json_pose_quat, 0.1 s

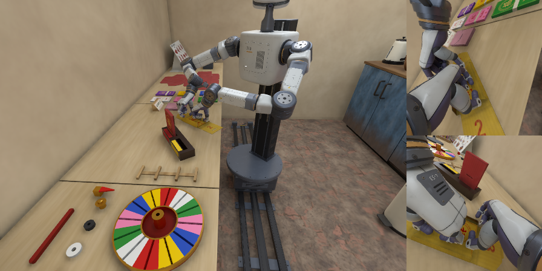R 542 -129 24, 14 25 -96, 98 8 17, 22, tips 16 22 106, 16 74 109, 6 43 75, -10 40 66, -21 39 60. L 487 -62 2, 0 4 -100, -10 99 4, 6, tips 18 -33 104, 18 -64 104, 6 -44 72, -10 -40 64, -21 -39 57. Base. Camera 1093 689 525, -53 -65 -54, -76 65 -4
{"right": {"position": [0.542, -0.129, 0.024], "rotation": [0.032, -0.663, -0.734, -0.144], "gripper": 0.022, "thumb": [0.016, 0.022, 0.106], "index": [0.016, 0.074, 0.109], "middle": [0.006, 0.043, 0.075], "ring": [-0.010, 0.040, 0.066], "little": [-0.021, 0.039, 0.060]}, "left": {"position": [0.487, -0.062, 0.002], "rotation": [0.001, -0.049, 0.999, 0.019], "gripper": 0.006, "thumb": [0.018, -0.033, 0.104], "index": [0.018, -0.064, 0.104], "middle": [0.006, -0.044, 0.072], "ring": [-0.010, -0.040, 0.064], "little": [-0.021, -0.039, 0.057]}, "base": [0.000, 0.000, 0.000]}

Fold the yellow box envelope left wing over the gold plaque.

{"right": {"position": [0.567, -0.127, 0.019], "rotation": [0.017, -0.678, -0.718, -0.155], "thumb": [0.017, 0.021, 0.106], "index": [0.016, 0.073, 0.108], "little": [-0.021, 0.039, 0.059]}, "left": {"position": [0.485, -0.057, -0.010], "rotation": [-0.001, -0.048, 0.998, 0.030], "gripper": 0.003, "thumb": [0.018, -0.034, 0.105], "index": [0.018, -0.062, 0.106], "middle": [0.006, -0.044, 0.069], "ring": [-0.010, -0.040, 0.061], "little": [-0.020, -0.039, 0.056]}}
